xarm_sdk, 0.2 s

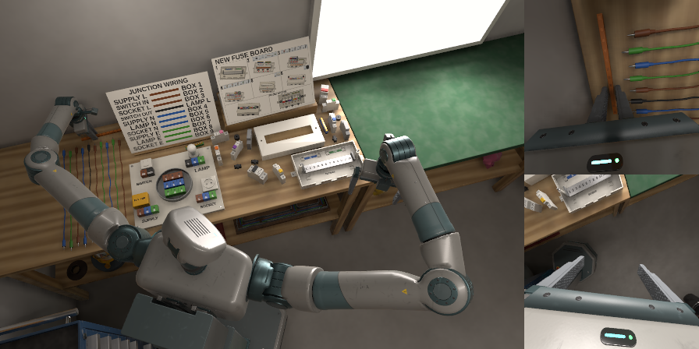R 416 -449 352, 0 0 -100, 0 -100 0, 128. L 569 782 16, 10 7 -99, -84 -52 -12, 19. Base. Camera -130 -271 1408, 44 15 -88, 27 -96 -3
right.set_servo_cartesian([416.1, -449.2, 351.7, -180.0, 0.1, 0.0])
right.set_gripper_position(850)
left.set_servo_cartesian([568.8, 781.9, 16.1, -173.0, 0.1, -58.2])
left.set_gripper_position(123)
base.move(0.0, 0.0, 0.0)

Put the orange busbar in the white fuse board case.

right.set_servo_cartesian([416.2, -449.4, 351.5, -179.9, 0.1, 0.0])
left.set_servo_cartesian([589.0, 749.4, 15.2, -173.1, 0.0, -58.2])
base.move(0.0, -0.1, 0.0)
